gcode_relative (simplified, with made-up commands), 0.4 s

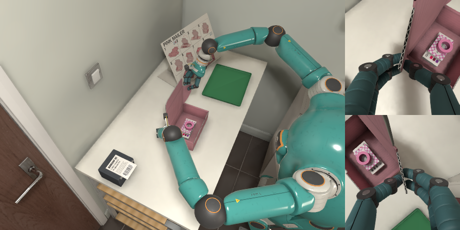R 645 -146 974, 24 32 -92, 82 -58 1, 0, tips 0 -6 144, 12 6 145, -12 10 147. L 635 127 940, 38 -49 -78, -80 -60 -2, 0, tips 0 8 144, 12 -4 146, -12 -7 147. Base. Camera 321 694 1880, 28 -56 -78, -90 -45 0

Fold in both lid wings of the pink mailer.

T1 G91 G1 X-11.6 Y11.6 Z-1.2 A0.3 B-0.3 C-22.5 S0.0
T2 G91 G1 X-13.2 Y-14.2 Z-0.8 A-0.4 B-0.9 C22.6 S0.0
